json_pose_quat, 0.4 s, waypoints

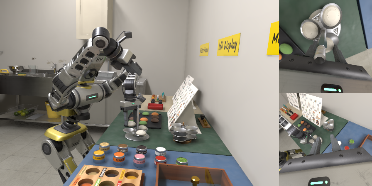R 545 -267 374, 30 76 -58, 93 -37 0, 32. L 419 -52 75, 8 -3 -100, -39 -92 -1, 52. Base. Camera 947 -1058 441, -43 89 -17, 90 44 4
{"right": {"position": [0.545, -0.267, 0.374], "rotation": [0.257, -0.736, -0.500, -0.377], "gripper": 0.032}, "left": {"position": [0.419, -0.052, 0.075], "rotation": [0.006, 0.979, -0.200, 0.041], "gripper": 0.052}, "base": [0.000, 0.000, 0.000]}

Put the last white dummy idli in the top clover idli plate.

{"left": {"position": [0.417, -0.070, 0.050], "rotation": [0.009, 0.980, -0.195, 0.043], "gripper": 0.046}}
